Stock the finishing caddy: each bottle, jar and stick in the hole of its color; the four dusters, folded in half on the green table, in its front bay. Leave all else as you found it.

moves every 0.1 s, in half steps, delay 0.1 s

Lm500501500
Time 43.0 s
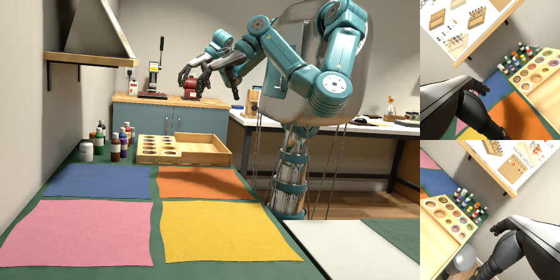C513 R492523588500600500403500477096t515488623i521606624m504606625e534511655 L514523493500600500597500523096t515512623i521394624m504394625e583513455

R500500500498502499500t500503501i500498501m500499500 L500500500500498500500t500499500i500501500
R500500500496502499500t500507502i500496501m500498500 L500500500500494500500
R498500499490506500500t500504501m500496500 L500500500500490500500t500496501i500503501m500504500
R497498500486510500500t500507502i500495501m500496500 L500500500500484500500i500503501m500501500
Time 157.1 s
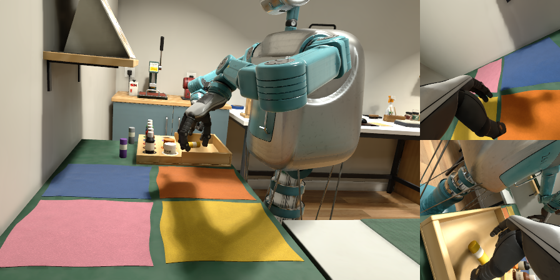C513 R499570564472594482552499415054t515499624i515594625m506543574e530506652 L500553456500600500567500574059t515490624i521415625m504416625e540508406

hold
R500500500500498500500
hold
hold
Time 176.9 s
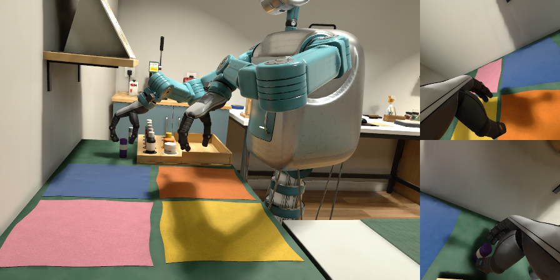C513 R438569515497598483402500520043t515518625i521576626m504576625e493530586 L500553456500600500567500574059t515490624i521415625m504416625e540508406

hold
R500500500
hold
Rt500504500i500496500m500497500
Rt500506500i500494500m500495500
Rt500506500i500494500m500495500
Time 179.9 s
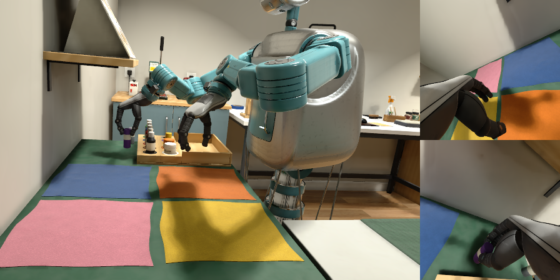C513 R441560516496598483402500521018t515528625i521561626m504560625e491528588 L500553456500600500567500574059t515490624i521415625m504416625e540508406

R532426535t501508498i500494498
R532434552t501509498
R531446566m500498499
R531466581i499494498
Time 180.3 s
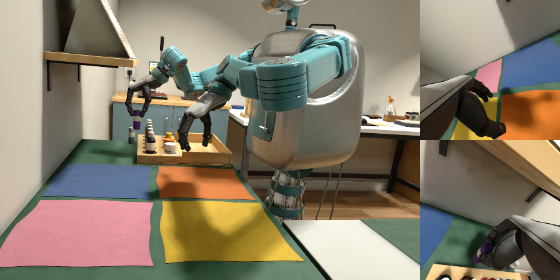C513 R448545524496598483402500521017t515528624i522561626m504560625e490523594 L500553456500600500567500574059t515490624i521415625m504416625e540507406

R532484589
R540496585
R550500575e532494579
R556502567
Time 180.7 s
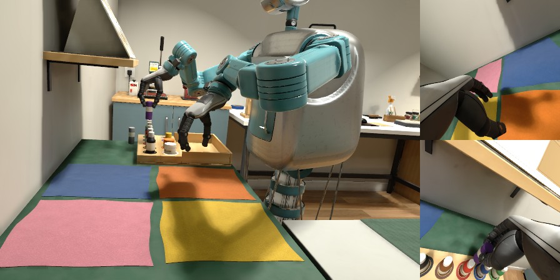C513 R455540542496598483402500521017t515528624i521561626m504560625e495523610 L500553456500600500567500574059t515490624i521415625m504416625e540508406

R556508562
R549532552
R538556537
R521566522t501507499i500495499m500499500
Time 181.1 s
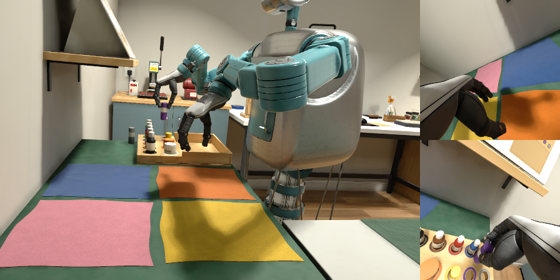C513 R467543555496598483402500521017t515528624i521561626m504560625e503522626 L500553456500600500567500574059t515490624i521415625m504416625e540508406

R507564510
R500554503
R500542500m500498499
R500530500
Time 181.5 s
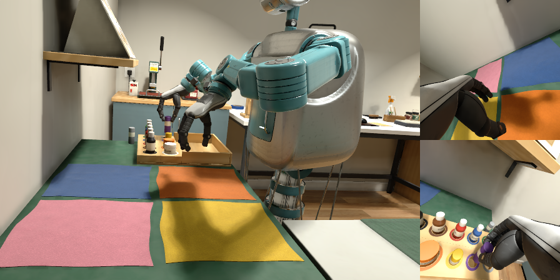C513 R470556558497598483402500521018t515528625i521561626m504560626e511526631 L500553456500600500567500574059t515490624i521415625m504416625e540508406

R500520500
R500510500
hold
R500500500
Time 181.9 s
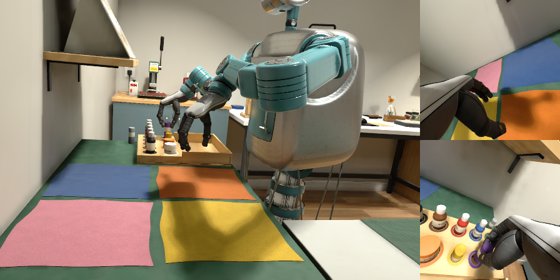C513 R470561558497598483402500521018t515528625i521561626m504560625e512527631 L500553456500600500567500574059t515490624i521415625m504416625e540508406

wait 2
R500500500
R500502500
R500504497
R500504497
R500506500
R500508500
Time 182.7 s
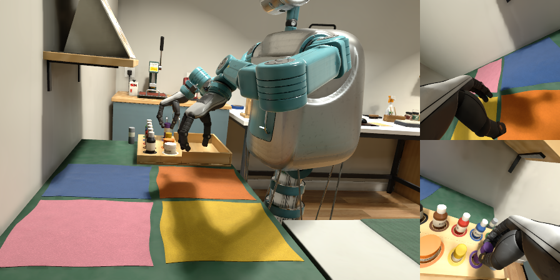C513 R470562557497598483402500521018t515528625i521561626m504560625e512528631 L500553456500600500567500574059t515490624i521415625m504416625e540508406

R500508500
R500508500
R500510500
R500510500
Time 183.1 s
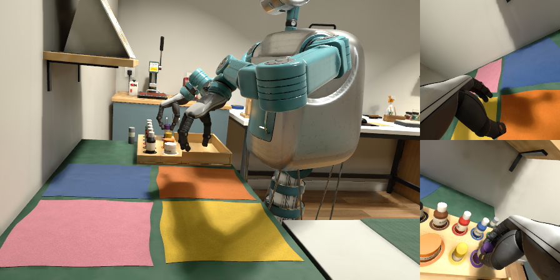C513 R470564557497598483402500521018t515528625i521561626m504560625e513528631 L500553456500600500567500574059t515490624i521415625m504416625e540508406

R500510500
R500510500
R500510500
R500510500
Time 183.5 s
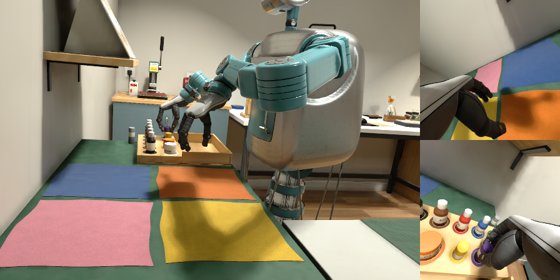C513 R470566557497598483402500521018t515528625i521561626m504560625e514529631 L500553456500600500567500574059t515490624i521415625m504416625e540508406

R500510500
R500510500
R500508500
R500508500
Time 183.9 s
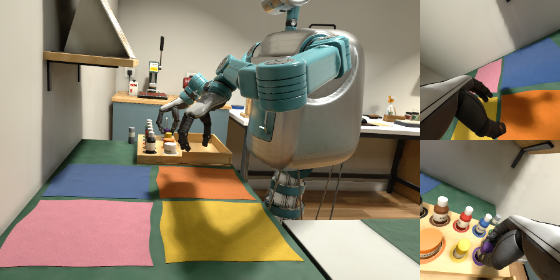C513 R470568557497598483402500521018t515528625i521561626m504560625e514530631 L500553456500600500567500574059t515490624i521415625m504416625e540508406

R500510500
R500510500
R500500500t502508498m500499500
hold
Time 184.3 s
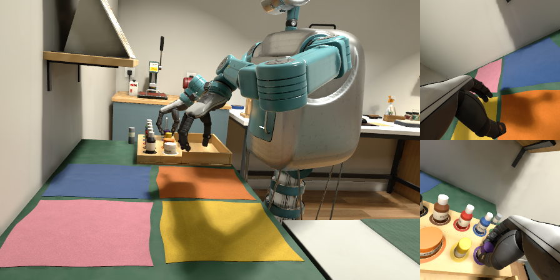C513 R470569557496598483402500521017t515528625i521561626m504560625e515530631 L501553456500600500567500574059t515490624i521415625m504416625e540508406

hold
Ri499494498
hold
hold
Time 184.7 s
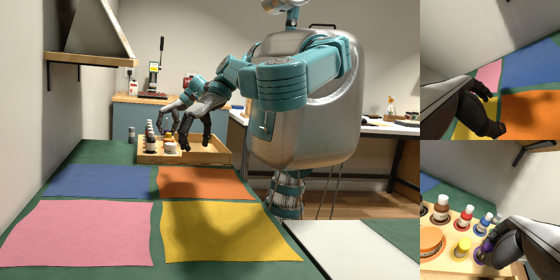C513 R470569557497598483402500521017t516528625i521561626m504560626e515530631 L500553456500600500567500574059t515490624i521415625m504416625e540508406

Rt500506498i500495498
Rt500502500i500498500m500499500
Rt500499500i500501500m500501500
Rt500499500i500501500m500502500
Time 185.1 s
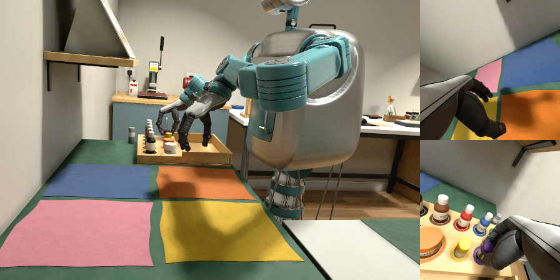C513 R470569557497598483402500521018t516528624i521561626m504560626e515530631 L500553456500600500567500574059t515490624i521415625m504416625e540508406

Rt500499500i500502500m500503500
Rt500498500i500503500m500503500
Rt500495500i500506500m500506500
Rt500491500i500511500m500510500
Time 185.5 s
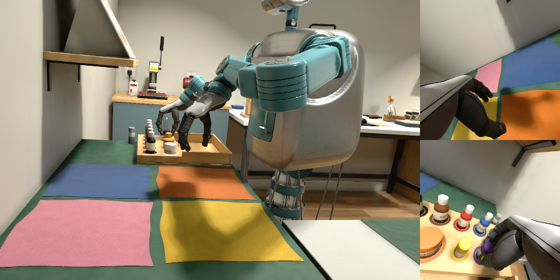C513 R470569557497598483402500521022t516526625i521564626m504563626e515530631 L500553456500600500567500574059t515490624i521415625m504416625e540508406

Rt500494500i500508500
Rt500498500i500504499
hold
hold
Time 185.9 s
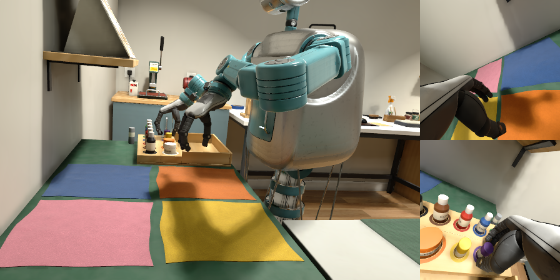C513 R470569557497598483402500521039t515519625i521573626m504573626e515530631 L500553456500600500567500574059t515490624i521415625m504416625e540508406

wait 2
R502490501i500501500m500501500
R502478501t500499500i500502500m500502500
R499460502500498500500
R498446503
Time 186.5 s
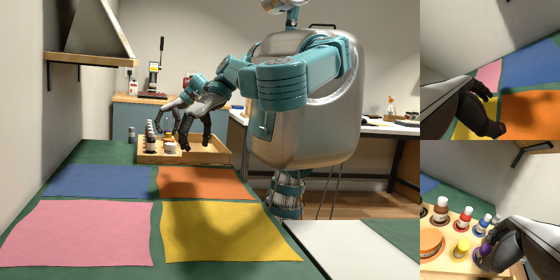C513 R470567558496598483402500521039t516520625i521574625m504574626e514529631 L500553456500600500567500574059t515490624i521415625m504416625e540508406

R487430505
R471428506
R444450509
R419480514
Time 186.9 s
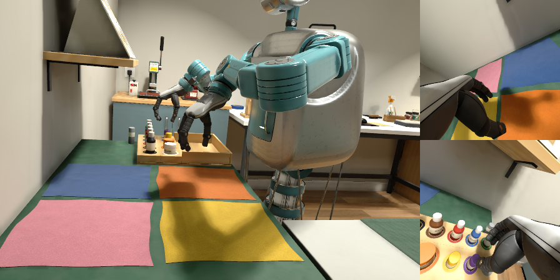C513 R467553559497598483402500520041t515519625i521575625m504575626e510525631 L500553456500600500567500574059t515490624i521415625m504416625e540508406

R404496518e483484493
R403500519e483486490
R411510515500500503500e483496486
R421524510e486504482
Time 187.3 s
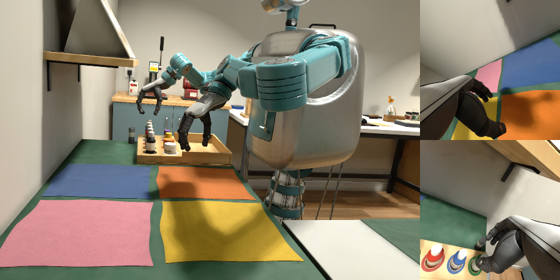C513 R448551562497598483402501520041t515519625i521575625m504575626e506521629 L500553456500600500567500574059t515490624i521415625m504416625e540507406

R441536507
R459544505
R482552502
R494554501
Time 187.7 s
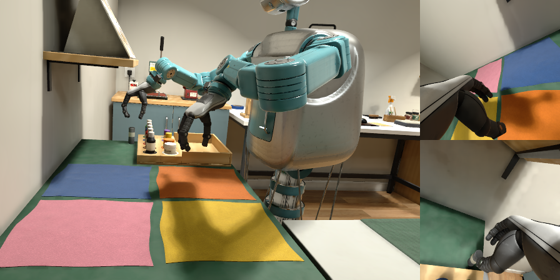C513 R435557564497598483402500520041t515519625i521575625m504575626e504523625 L500553456500600500567500574059t515490624i521415625m504416625e540508406

R498550499
R501544498
R501534498
R500522500
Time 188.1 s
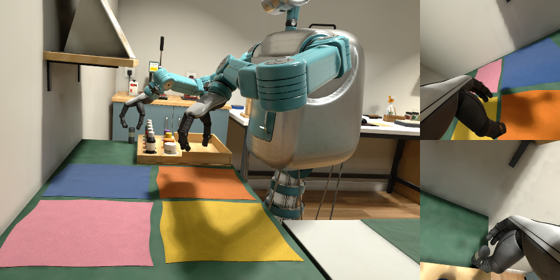C513 R434568564496598483402500520041t515519625i521575625m504575626e506527624 L500553456500600500567500574059t515490624i521415625m504416625e540508406

R500512500
hold
hold
hold
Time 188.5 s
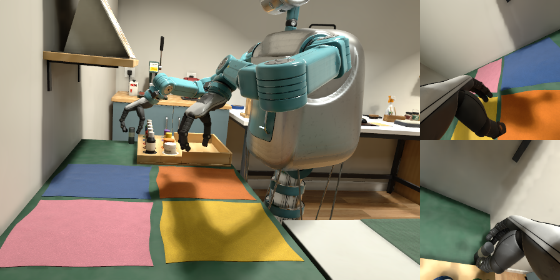C513 R434571564496598483402500520041t515519625i521575625m504575626e506528624 L500553456500600500567500574059t515490624i521415625m504416625e540508406

Rt500506500i500495500m500494500
hold
Rt500506500i500495500m500494500
Rt500505500i500495500m500494500
Rt499505500i500495500m500494500
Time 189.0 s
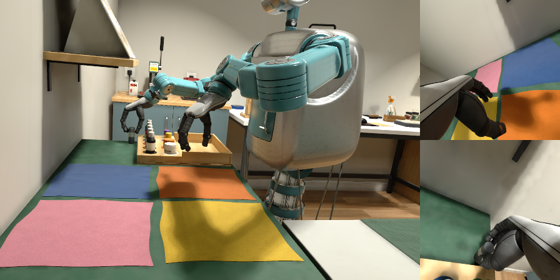C513 R434571564496598483402500520029t516525625i521570625m504569626e506528624 L500553456500600500567500574059t515490624i521415625m504416625e540508406

Rt499505500i500495500m500494500
Rt500505500i500495500m500494500
Rt500503500i500495500
Rt500500499i500495500m500499499
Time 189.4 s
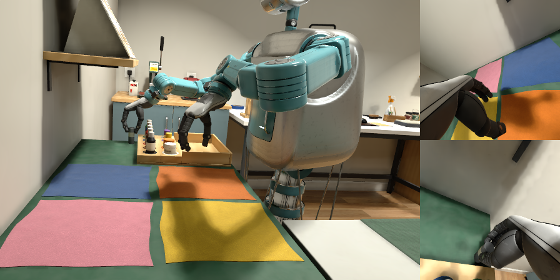C513 R434571564496598483402500520019t515529625i521564626m504563626e506528624 L500553456500600500567500574059t515490624i521415625m504416625e540508406

Rt500505498i500498499m500497498
Rt501510497i499497498m500496498
Rt501511498i499498499
hold
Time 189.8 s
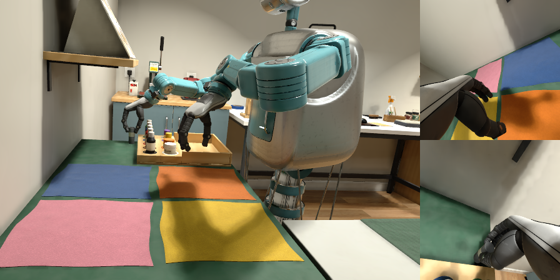C513 R434571564496598483402500520017t515530624i521562625m504562626e506528624 L500553456500600500567500574059t515490624i521415625m504416625e540508406

Rt500508498i500496499
hold
hold
R500490500
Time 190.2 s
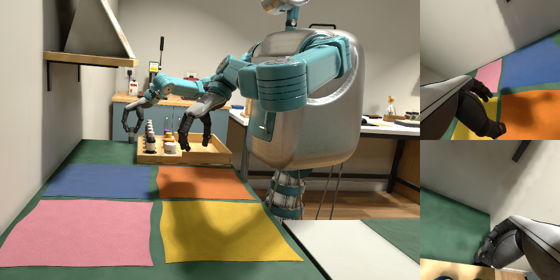C513 R434571564496598483402500520017t516530624i521563625m504562626e506528624 L500553456500600500567500574059t515490624i521415625m504416625e540508406

R500480500
R502464501
R502452501
R504440501
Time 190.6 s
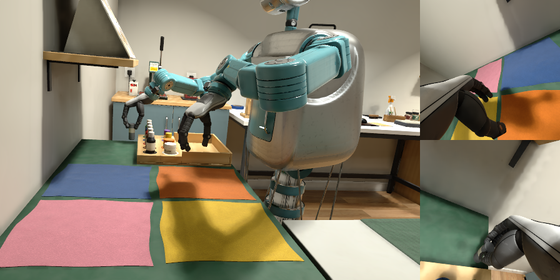C513 R434565564496598483402500520017t515530624i521563625m504562626e506527625 L500553456500600500567500574059t515490624i521415625m504416625e540508406

R509432501
R515426503e489468512
R524422505
R543428506
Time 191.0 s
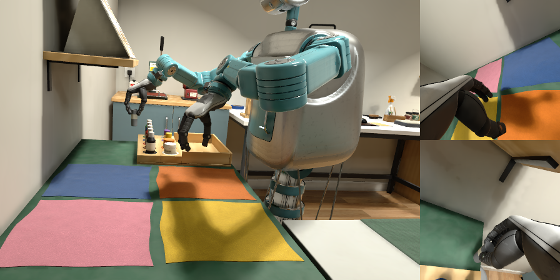C513 R437550564496598483402499520017t515530624i521563625m504562626e504522626 L500553456500600500567500574059t515490624i521415625m504416625e540508406

R563442508
R577466513t499509498i500495499
R583488515
R584504516
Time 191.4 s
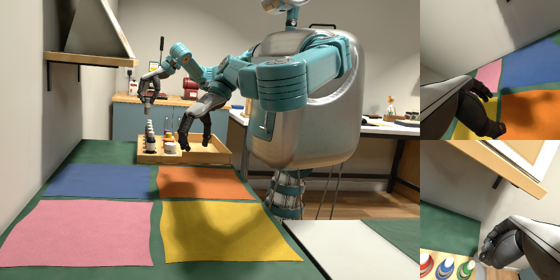C513 R450540566495598483402499520017t515530624i521562625m504562626e506517632 L500553456500600500567500574059t515490624i521415625m504416625e540508406

R582514516m501495499
R564536514
R543558508e535498527
R522566503
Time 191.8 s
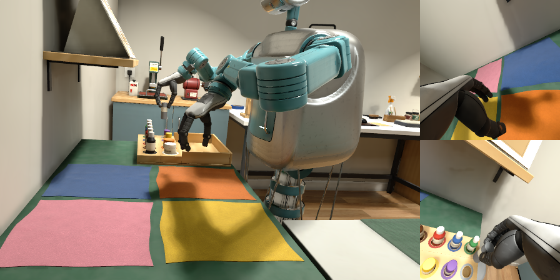C513 R465545569495598483402499520017t515530625i522562625m504562627e514515640 L501553456500600500567500574059t515490624i521415625m504416625e540508406

R508562503
R502552501
R500540500
R500528500
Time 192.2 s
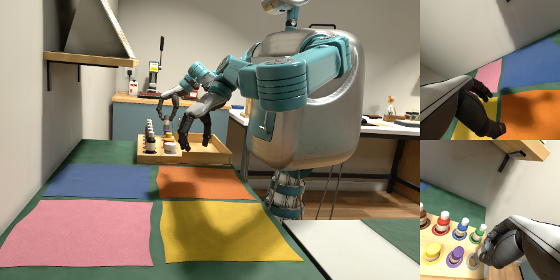C513 R467557570496598483402499520017t515530625i522562625m504562627e519517642 L500553456500600500567500574059t515490624i521415625m504416625e540508406

R500518500
R500510500
hold
hold
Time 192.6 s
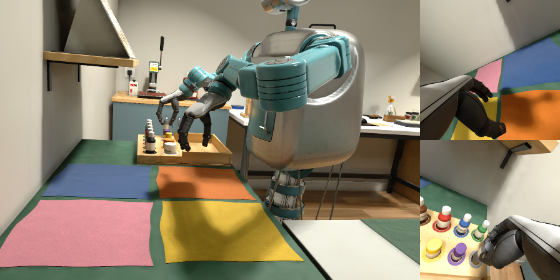C513 R467561570496598483402500520017t515530625i522562625m504562627e520519642 L500553456500600500567500574059t515490624i521415625m504416625e540508406

Rt501509498m500495498
hold
R498500499
R498502499503500500500
R500504497504500501500
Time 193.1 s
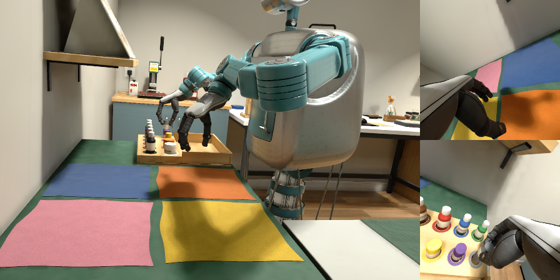C513 R467561570496598483402500520017t515530625i522562625m504562626e520519642 L500553456500600500567500574059t515490624i521415625m504416625e540508406

R501504498504500501500
R500506500
R500508500
R500510500
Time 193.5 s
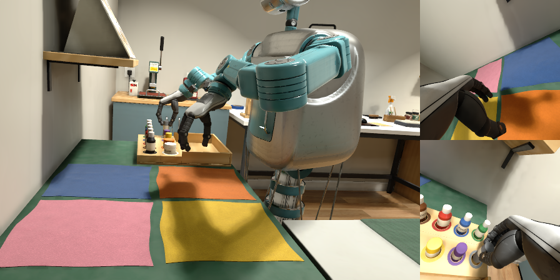C513 R467562570496599486402499520017t515530625i522562625m504562626e519520641 L500553456500600500567500574059t515490624i521415625m504416625e540508406

R500510500
R500510500
R500510500
R500510500
